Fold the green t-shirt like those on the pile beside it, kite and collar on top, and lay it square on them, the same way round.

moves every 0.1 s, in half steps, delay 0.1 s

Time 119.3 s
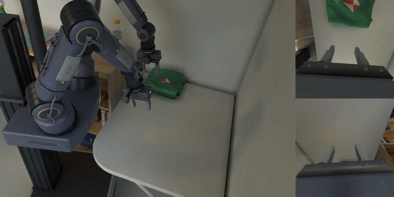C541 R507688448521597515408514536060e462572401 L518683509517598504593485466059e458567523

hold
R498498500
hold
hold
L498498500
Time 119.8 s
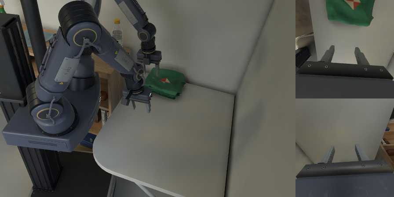C541 R507688446520597515408514536060e461571399 L518683508516599503593486466059e458567523

R500500502
L500498502
hold
hold
hold
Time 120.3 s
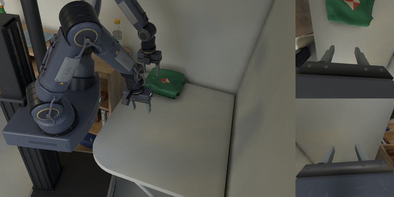C541 R507688446520597515408514536060e461572399 L519682509516599503593486466059e458567523

R493492487498500502500 L495490485500500502503
R489486473497500506505 L495480469500500504505
R484480462495500506500 L494472457500500504500
R482478456495500506508 L495468451499500506508
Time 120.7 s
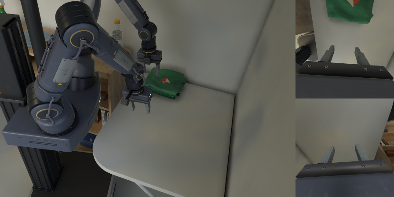C541 R506686443518598513407512536060e460571397 L518680504514599503593488466065e458567522

R481476450493500507500 L493464445499500506500
R479474444493500509504 L494462439497500506504
R477472444493498509500 L494460439497500508500
R477470444493498509503 L494458437499500508503e500498476
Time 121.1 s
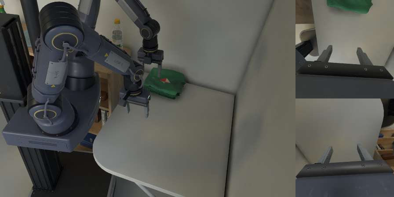C541 R502680431512599509407508535072e452569389 L517672492510599502594492466072e456566520

R479472444493500511500 L494460439499500508500e501498474
R479472446493500509503 L492462441497500508503e504498478
R481474450493500507500 L493464445497500506500
R480476454493500507500 L493466449497500506500
